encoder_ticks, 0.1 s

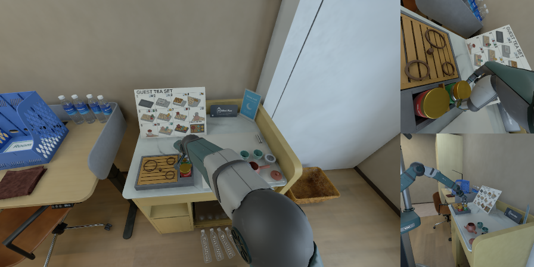R joints -83 40 83 18 -20, 138 676 92, 22 4 -98, -16 99 0, 29, tips 15 16 124, 15 77 125, 6 45 62. Torso joints 630. Base. Head 60 45. Camera -19 244 695, 35 62 -70, 87 -50 0
1101,2499,2997,2253,1816,29,15,16,124,15,77,125,6,45,62,630,0,0,2048,2732,2556

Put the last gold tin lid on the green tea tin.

1102,2506,2996,2252,1820,14,16,30,122,16,63,123,6,44,63,630,0,0,2048,2730,2556
